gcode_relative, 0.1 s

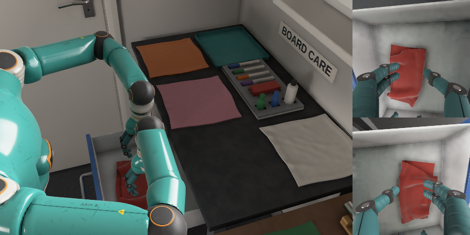R 412 -71 777, -11 0 -99, -99 5 11, 49, tips 0 -34 146, 12 32 146, -12 33 147. L 426 80 777, -11 0 -99, 99 -7 -11, 49, tips 0 34 145, 12 -33 147, -12 -32 147. Base. Camera 323 -682 1622, 21 70 -68, 95 -30 -1

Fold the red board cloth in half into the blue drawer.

T1 G91 G1 X1.9 Y-0.1 Z-6.5 A0.0 B0.0 C0.0 S49.5
T2 G91 G1 X2.1 Y0.3 Z-6.7 A0.0 B0.0 C0.0 S49.8
